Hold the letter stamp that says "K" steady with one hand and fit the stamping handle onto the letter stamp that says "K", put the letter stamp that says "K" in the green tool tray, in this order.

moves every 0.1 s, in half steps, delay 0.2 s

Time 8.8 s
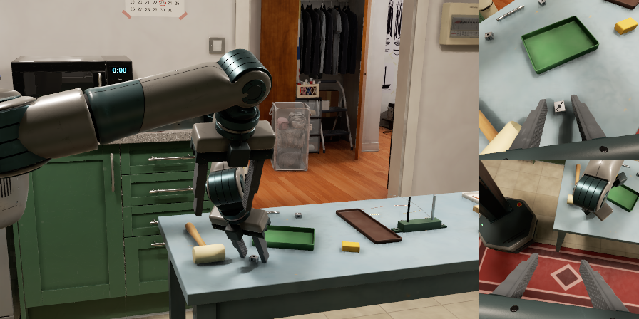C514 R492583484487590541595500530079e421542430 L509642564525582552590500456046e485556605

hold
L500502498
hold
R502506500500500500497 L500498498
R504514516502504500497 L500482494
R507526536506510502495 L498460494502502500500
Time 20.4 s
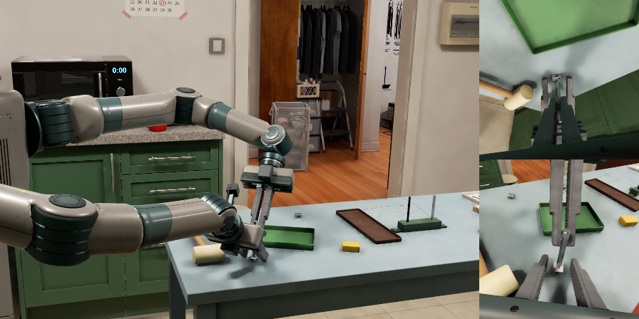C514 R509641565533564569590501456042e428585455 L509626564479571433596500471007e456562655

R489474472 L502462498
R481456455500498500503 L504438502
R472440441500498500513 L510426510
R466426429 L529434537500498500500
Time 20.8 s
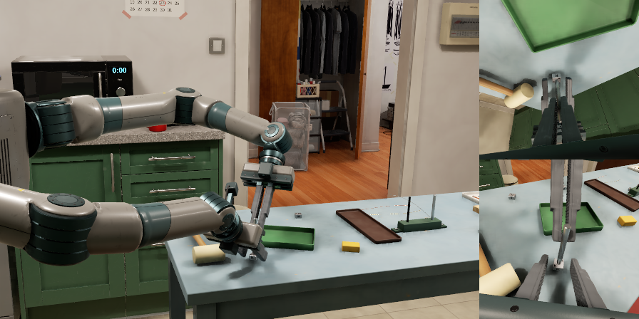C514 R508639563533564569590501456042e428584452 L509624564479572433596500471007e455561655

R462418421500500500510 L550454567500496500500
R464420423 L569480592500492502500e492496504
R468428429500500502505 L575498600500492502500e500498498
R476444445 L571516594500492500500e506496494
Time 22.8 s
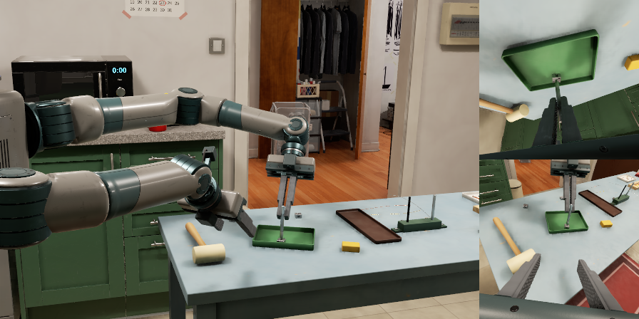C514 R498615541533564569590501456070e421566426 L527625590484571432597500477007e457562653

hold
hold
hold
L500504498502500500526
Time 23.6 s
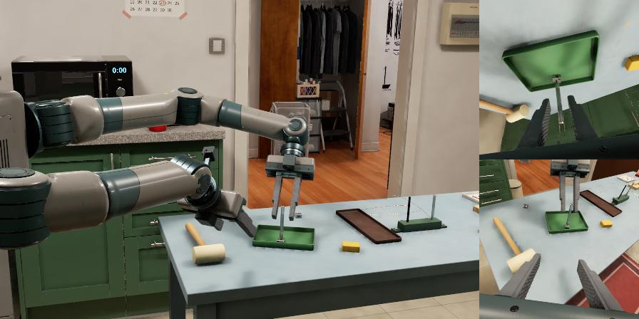C514 R498615541533564569590501456070e421566426 L527626590484572432597500477033e457562653

L504480516
L509462534500500500504
L514444554
L518428568500500500513
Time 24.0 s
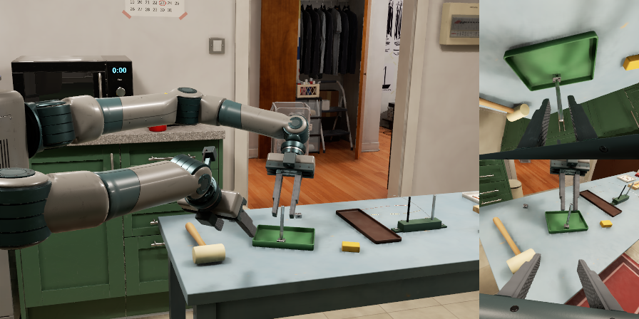C514 R498615541533564569590501456070e421566426 L527624592484572432597500477037e457562653

L520416577
L520414579500500500514
L518418578e521476479
L516430566500502502505e523474471
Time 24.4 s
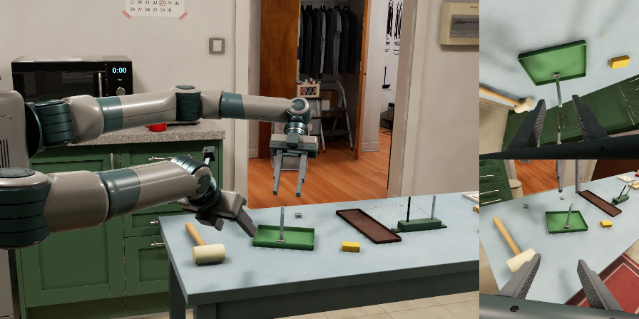C514 R498615541533564569590501456070e421566426 L530611604484571432597500478063e456560654

L511446550
L507466528
L502486512
L500496500502500500500
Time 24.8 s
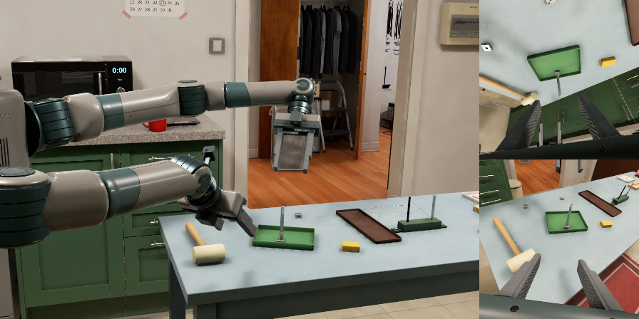C514 R498615541533564569590501456070e421566426 L533599615484571431597500477069e459555651

hold
hold
L498502496
hold
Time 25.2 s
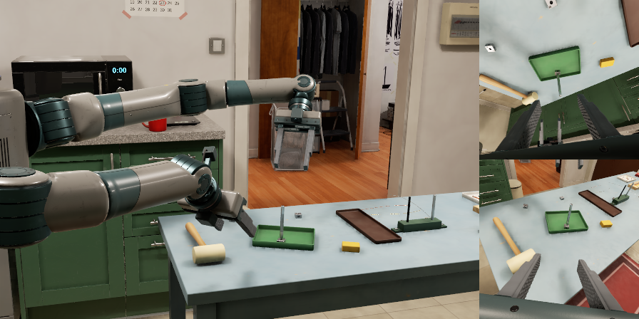C514 R498615541533564569590501456070e421566426 L533598617484571432597500477069e460554650

hold
hold
hold
hold
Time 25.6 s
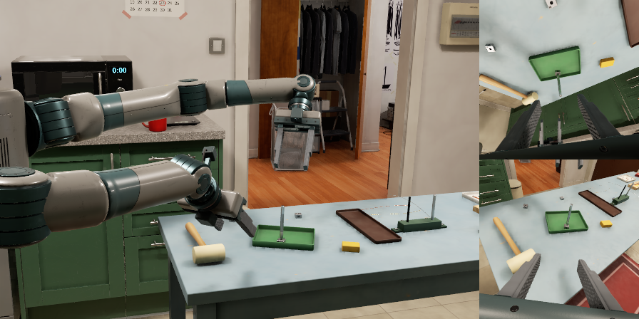C514 R498615541533564569590501456070e421566426 L533598617484572432597500477069e460554650

hold
hold
hold
hold
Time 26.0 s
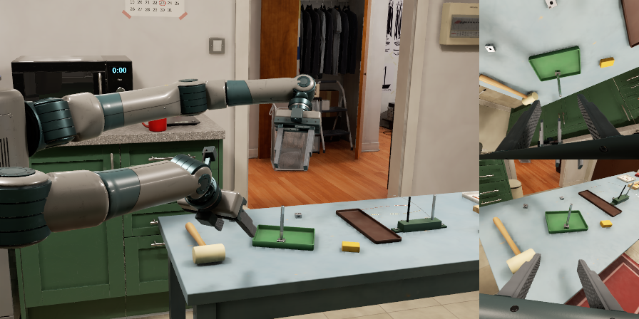C514 R498615541533564569590501456070e421566426 L533598617484571432597500477069e460554650

done
